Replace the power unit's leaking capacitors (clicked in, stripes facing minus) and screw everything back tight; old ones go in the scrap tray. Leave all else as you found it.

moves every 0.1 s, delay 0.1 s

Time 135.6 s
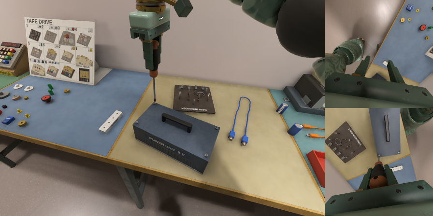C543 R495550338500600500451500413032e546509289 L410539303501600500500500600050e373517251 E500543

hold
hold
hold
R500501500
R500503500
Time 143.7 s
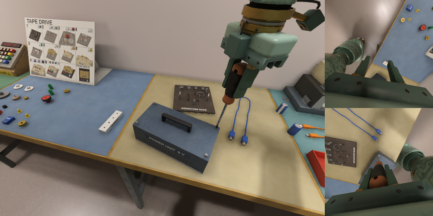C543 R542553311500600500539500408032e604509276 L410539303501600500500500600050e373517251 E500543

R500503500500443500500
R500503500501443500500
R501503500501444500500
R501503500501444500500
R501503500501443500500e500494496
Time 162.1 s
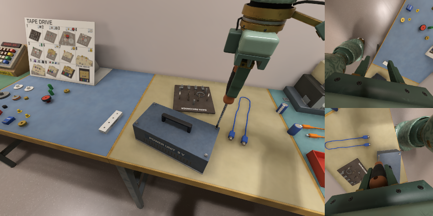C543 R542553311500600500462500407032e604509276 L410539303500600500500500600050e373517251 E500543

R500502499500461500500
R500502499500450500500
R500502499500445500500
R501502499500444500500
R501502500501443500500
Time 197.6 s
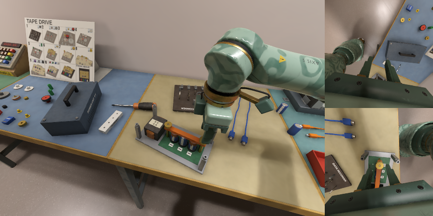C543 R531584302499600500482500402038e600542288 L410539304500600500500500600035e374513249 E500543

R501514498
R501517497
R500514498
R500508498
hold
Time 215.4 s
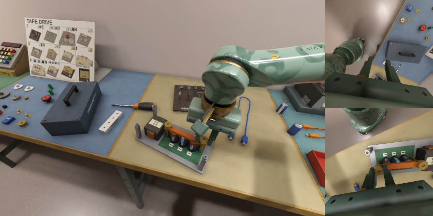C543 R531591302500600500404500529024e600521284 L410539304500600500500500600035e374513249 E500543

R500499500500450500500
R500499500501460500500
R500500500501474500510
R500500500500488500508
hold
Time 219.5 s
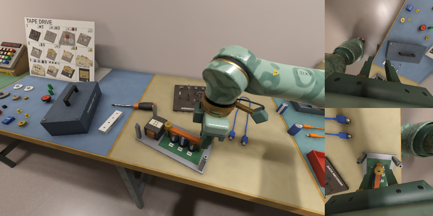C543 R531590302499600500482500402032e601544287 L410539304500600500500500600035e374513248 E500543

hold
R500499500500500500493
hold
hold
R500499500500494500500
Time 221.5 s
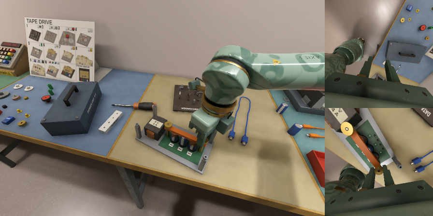C543 R531590302500600500570500572022e601529286 L410539304500600500500500600035e374513249 E500543

R500499500500443500500
R500499500501444500500e498488498
R500499500501444501500
R500499500500444500500
R500499500500443500500
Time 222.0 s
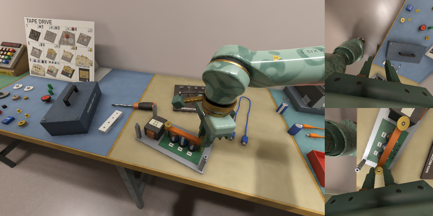C543 R531590301500600500475500597022e601524285 L410539303500600500500500600035e374513248 E500543

R500499500501443500500
R500499500501444500500
R500499500500444500500
R500499500500443500500
R500499500501443500500
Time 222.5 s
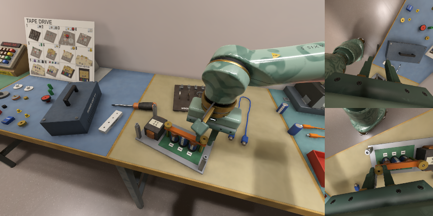C543 R531590301500600500405500530022e600520284 L410539303500600500500500600035e374513249 E500543

R500499500501449500500
R500499500500460500500
R500499500500475500510
R500499500500489500500
hold
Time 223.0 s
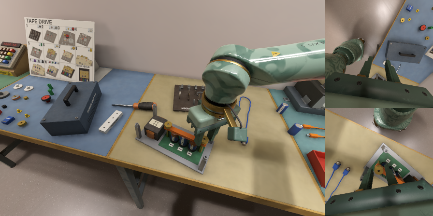C543 R531590301500600500408500461032e599518284 L410539303500600500500500600035e374513248 E500543

hold
R500500500500506500500
R500500500500517500500
R500500499500531500500
R500499499500545500500
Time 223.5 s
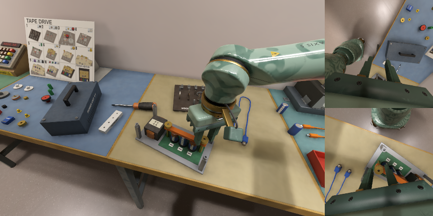C543 R531590302500600500403500476032e599518284 L410539303500600500500500600035e374513248 E500543

R500500499500553500500
R500500500500556500500e503503500
R500500500500557500500
R500499499500557500500
R501500499500556500500
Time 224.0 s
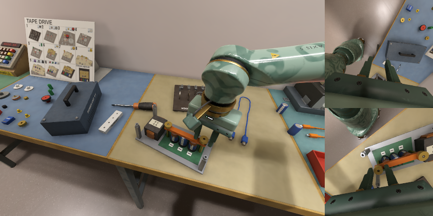C543 R531590302500600500425500566032e600521284 L410539304500600500500500600035e374513249 E500543

R501500499500556500500
R500499499500557500500
R500499499500557500500
R500500500500556500500
R500500500500556500500
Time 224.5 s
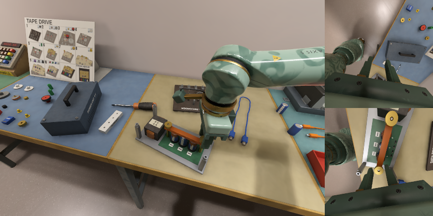C543 R531590301500600500517500599032e601525285 L410539304501600500500500600035e374513249 E500543

R500500500500556500500
R500499499500557500500
R500500499500557500500
R500500499500556500500
R500500499500556500500
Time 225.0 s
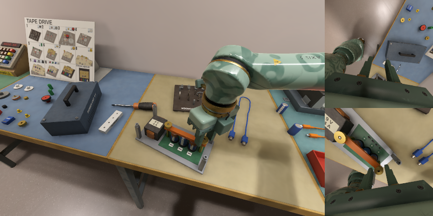C543 R531590302499600500593501537032e602530286 L410539304500600500500500600035e374513249 E500543

R500499500500556500500
R500499500500556500500
R500500500500557500500
R500500499499557500500
R500500499499556500500
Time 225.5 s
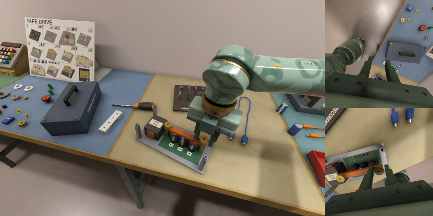C543 R531590302499600500580501440032e602535286 L410539304500600500500500600035e374513249 E500543

R500500499500556500500
R500500499500556499500
R500499499500550500500
R500499500500540500500
R500500500500526500500
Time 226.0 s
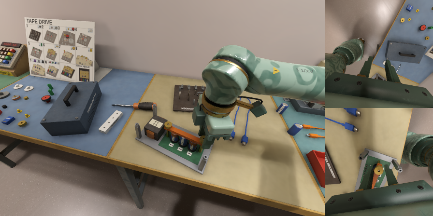C543 R531590302499600500498500400032e601542287 L410539304501600500500500600035e374513248 E500543

hold
R500500499
R500499499500500500500
hold
hold
R500500499500500500493
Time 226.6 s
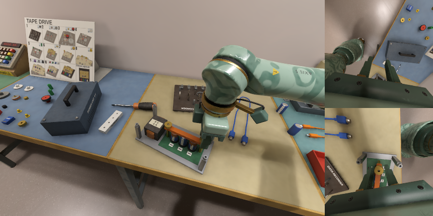C543 R531590302500600500481500402032e601543287 L410539304500600500500500600035e374513249 E500543

hold
hold
R501499500500500500493
hold
hold
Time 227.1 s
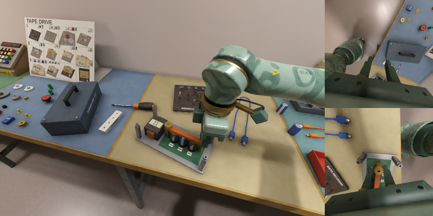C543 R531590302500600500481500402023e601543287 L410539304501600500500500600035e374513248 E500543

R500499500500493500500
R500499500500483500493
R500499500500469500504
R501499500500455500500
R501499500500447500500
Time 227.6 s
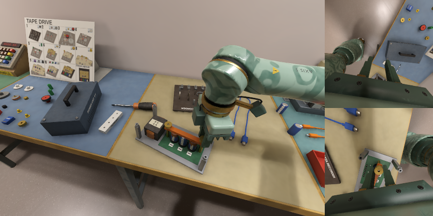C543 R531590302500600500514500401023e601542287 L410539304500600500500500600035e374513249 E500543

R501499500500444500500
R500499500501444500500
R500499500501444500500
R500499500501443500500
R500499500501443500500
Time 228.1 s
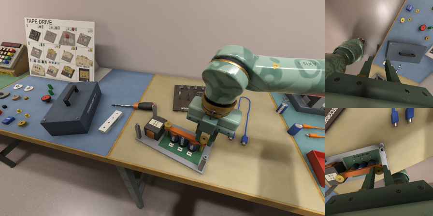C543 R531590302500600500591500459023e602536287 L410539304500600500500500600035e374513249 E500543

R500499500501444500500
R500499500500444500500
R500499500500443500500
R500499500501443500500
R500499500501444500500
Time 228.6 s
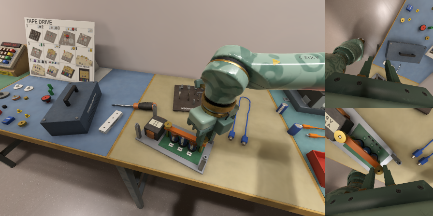C543 R531590302500600500583500556023e601530286 L410539304500600500500500600035e374513249 E500543

R500499500500444500500
R500499500500443500500
R500499500501443500500
R500499500500444500500
R500499500500444500500e498489498
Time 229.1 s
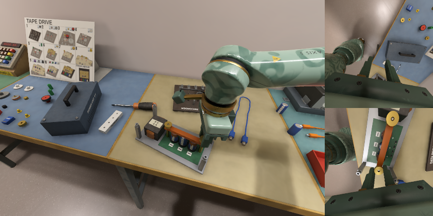C543 R531590301500600500495500600023e601525285 L410539304500600500500500600035e374513249 E500543

R500499500500443500500
R500499500500443500500
R500499500500444500500
R500499500501444500500
R500499500500444500500
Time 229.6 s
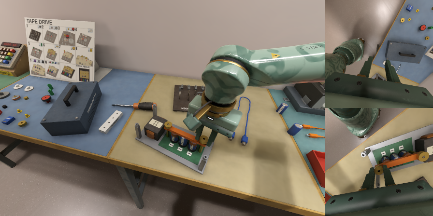C543 R531590302500600500418500557023e600521284 L410539304500600500500500600035e374513249 E500543

R500499500500443500500
R500499500500449500500
R500500500501460500500
R500499500500475500500
R500497500500489500500
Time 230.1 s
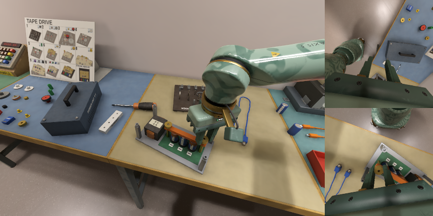C543 R531590302500600500405500469023e599518284 L410539304500600500500500600035e374513249 E500543

hold
R500498500
hold
hold
R500494499500500500490
R500487499
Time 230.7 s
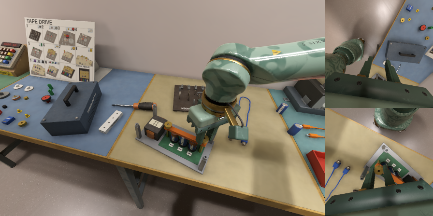C543 R531589302500600500408500460023e599517284 L410539304500600500500500600035e374513249 E500543

R501478499
R504473499500503500500
R517476499500516500500
R533484498500530500500
R543494498500539500500
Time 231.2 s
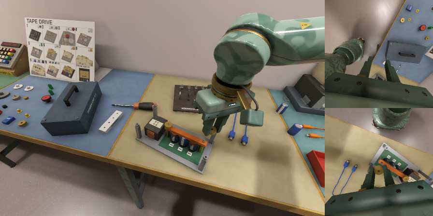C543 R535579302500600500403500475023e602513280 L410539304501600500500500600035e374513249 E500543

R546500499500542500500e534505472
R546503499499542500500
R545503499499542500500
R546503499500543500500
R546503499500543499500
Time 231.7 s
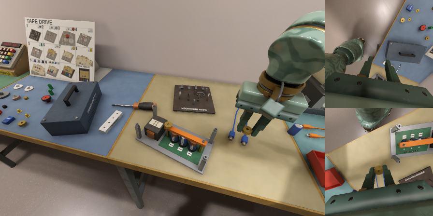C543 R559579301499600500412499548023e620517265 L410539304501600500500500600035e374513249 E500543

R546504498499543499500
R545507499499542500500
R541520499500538500500
R534534499500531499500
R520545500500518499500
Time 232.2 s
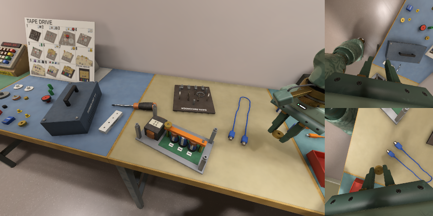C543 R580583301499600500461499592023e632527250 L410539304501600500500500600035e374513249 E500543

R508548501500507499500
R501541500
R500531499
R500519499
R500511500500500500513e499500503
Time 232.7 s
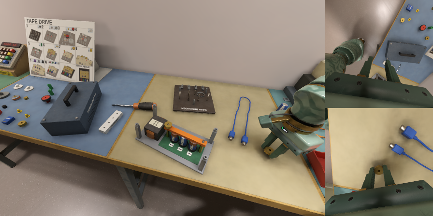C543 R585606301500600500477500597023e634535249 L410539304500600500500500600035e374513248 E500543

R500505500e499498502
hold
hold
hold
hold
R500492500
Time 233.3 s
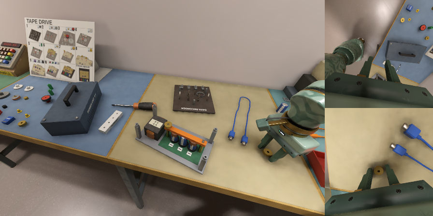C543 R585608301500600500477500597036e633535249 L410539304500600500500500600035e374513249 E500543

R500482499
R499468499
R498457499500501500500
R494451501500508500500
R487452502500517500500
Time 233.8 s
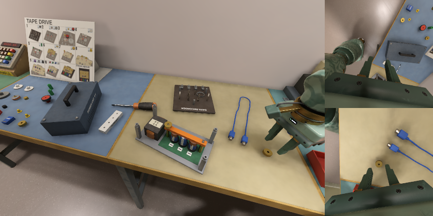C543 R584593301500600500478500598036e634532248 L410539304500600500500500600035e374513249 E500543

R477465504499529500500e490480515
R470481505499538500500
R467492506499543500500
R467497506500543500500
R467499506500543500500
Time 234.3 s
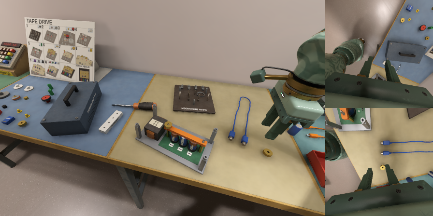C543 R571580303500600500538500593036e628524256 L410539304500600500500500600035e374513248 E500543

R467500506500544501500
R467500506500544501500
R467500505500544500500e478497525
R467499505500543500500e478496524
R467499506500543500500
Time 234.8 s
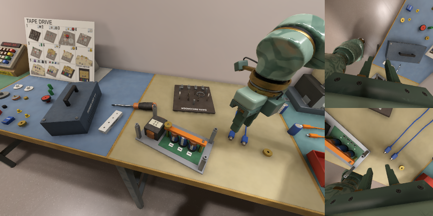C543 R554580307500600499592500539036e618523270 L410539303500600500500500600035e374513248 E500543

R467499506500544501500
R467500506500544500500
R467500506500543500500
R467499506500543500500
R467499506501544500500
